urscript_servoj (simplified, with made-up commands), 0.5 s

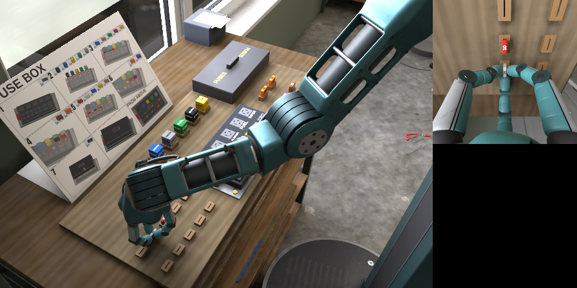R joints -42 31 57 -40 -83 -95, 482 267 37, 0 0 -100, -77 64 0, 9, tips 0 -13 153, 11 6 152, -11 6 152. Torso joints 750. Base. Camera 192 638 756, 25 -66 -71, -94 -35 -1
servoj([-0.7335, 0.5454, 0.9939, -0.6960, -1.4566, -1.6584])
rq_move(240)
set_thumb([0.000, -0.013, 0.153])
set_index([0.011, 0.006, 0.152])
set_middle([-0.011, 0.006, 0.152])
set_torso([0.750])
set_base([0.000, 0.000, 0.0000])

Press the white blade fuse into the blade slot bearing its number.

servoj([-0.7330, 0.5398, 1.0227, -0.6945, -1.4741, -1.6740])
rq_move(255)
set_thumb([0.000, -0.004, 0.149])
set_index([0.001, 0.001, 0.147])
set_middle([-0.001, 0.001, 0.147])
